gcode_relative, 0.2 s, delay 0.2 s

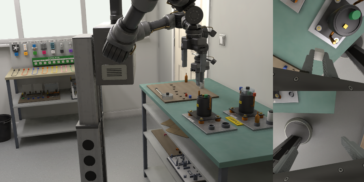R 389 -301 393, 0 0 -100, 50 -87 0, 110. L 501 203 190, 0 0 -100, -78 -63 0, 22. Base. Camera 202 -1598 666, -4 96 -28, 100 3 -3

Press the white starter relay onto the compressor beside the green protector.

T2 G91 G1 X4.2 Y-39.0 Z2.3 A0.3 B0.1 C-7.2 S11.1
